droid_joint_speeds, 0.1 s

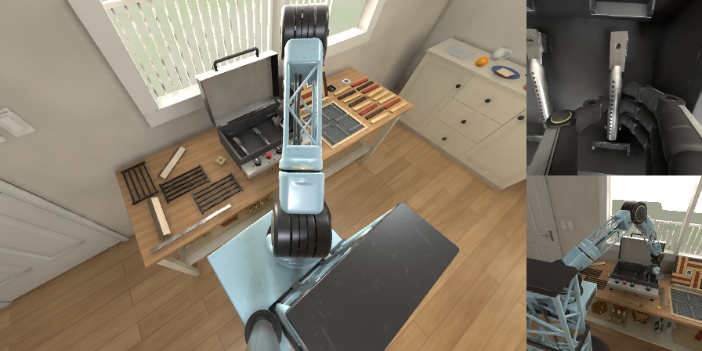R joints 38 53 -4 90 11 37 43, 627 -467 103, 4 5 -100, -4 -100 -5, 19, tips 0 -21 175, 30 21 177, 0 21 177, -30 20 178. Torso joints 598. Base. Camera -5 162 955, 42 -32 -85, -60 -80 0

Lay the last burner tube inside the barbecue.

[0.00, 0.01, 0.01, 0.00, 0.00, -0.01, 0.00, 0.97, 0.000, 0.000, 0.000, 0.000, 0.000, 0.000, 0.000, 0.000, 0.000, 0.000, 0.000, 0.000, 0.000, 0.000, 0.000, 0.00]
